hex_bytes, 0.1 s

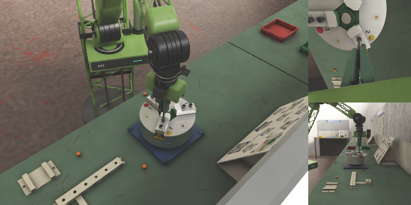R 46 650 591, 0 100 0, 83 0 -56, 5. Base. Camera 838, 2 72 70, 100 -2 0

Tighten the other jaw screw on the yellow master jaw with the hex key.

7FF7F980080B8029E9FFF800800800
